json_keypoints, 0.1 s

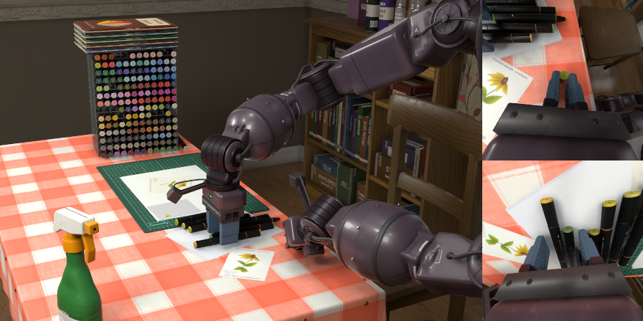R 529 -428 22, 0 0 -100, 0 -100 0, 52. L 405 -316 31, -20 -77 -61, -97 26 0, 14. Camera 1038 695 622, -41 -85 -34, -90 44 1
{"right": {"points": [528.3, -427.9, 141.9, 528.6, -391.5, 22.0, 528.6, -463.7, 21.8]}, "left": {"points": [429.7, -223.5, 103.8, 389.0, -311.3, 30.9, 421.5, -320.0, 31.0]}}

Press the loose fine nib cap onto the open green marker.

{"right": {"points": [520.3, -428.1, 141.9, 520.6, -391.8, 22.0, 520.6, -464.0, 21.9]}, "left": {"points": [430.0, -223.0, 117.1, 396.0, -311.6, 43.0, 415.3, -316.8, 43.1]}}
